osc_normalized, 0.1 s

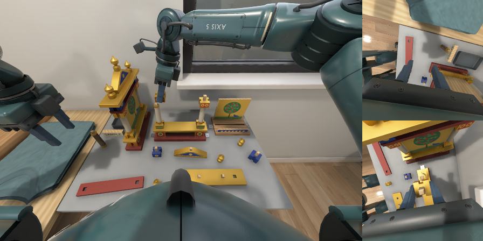R 482 74 241, 0 26 -96, 100 0 0, 35. L 317 328 230, 0 0 -100, 100 1 0, 48. Base. Head 0 46. Camera 110 0 492, 70 0 -72, 0 -100 0

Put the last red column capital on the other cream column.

[0.000, 0.012, -0.006, 0.000, 0.000, 0.000, 0.54, 0.000, 0.000, 0.000, 0.000, 0.000, 0.000, 0.12, 0.000, 0.000, 0.000, 0.000, 0.000]
